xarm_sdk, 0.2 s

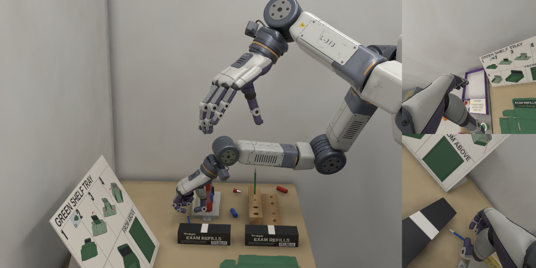R 517 -494 43, -4 -11 -99, 95 -30 0, 11, tips 17 28 107, 17 66 108, 7 43 74, -10 41 66, -21 39 60. L 625 -9 452, 0 0 -100, -100 0 0, 96, tips 15 12 123, 21 -106 124, 4 -106 125, -13 -107 122, -28 -104 102. Base. Camera 1090 915 718, -38 -88 -27, -92 40 0
right.set_servo_cartesian([516.9, -494.2, 43.0, -180.0, 6.9, 72.6])
right.set_gripper_position(100)
right.move_thumb(17.1, 28.2, 106.7)
right.move_index(17.4, 65.6, 107.9)
right.move_middle(6.5, 43.4, 73.8)
right.move_ring(-9.7, 40.5, 65.9)
right.move_little(-21.3, 39.2, 59.6)
left.set_servo_cartesian([625.1, -8.6, 451.6, 180.0, 0.0, -90.0])
left.set_gripper_position(850)
left.move_thumb(15.1, 12.0, 123.1)
left.move_index(21.1, -105.7, 124.2)
left.move_middle(4.0, -106.2, 125.3)
left.move_ring(-12.5, -106.9, 121.6)
left.move_little(-28.1, -104.4, 102.2)
base.move(0.0, 0.0, 0.0)

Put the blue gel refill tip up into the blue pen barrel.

right.set_servo_cartesian([517.8, -494.9, 35.0, -180.3, 7.0, 72.8])
right.set_gripper_position(65)
right.move_thumb(17.1, 31.2, 106.7)
right.move_index(18.1, 62.8, 107.7)
right.move_middle(6.5, 43.4, 73.9)
right.move_ring(-9.7, 40.6, 66.1)
right.move_little(-20.7, 39.1, 59.2)
left.set_servo_cartesian([625.0, -8.4, 451.6, 180.0, 0.0, -90.0])
base.move(0.0, 0.1, 0.0)
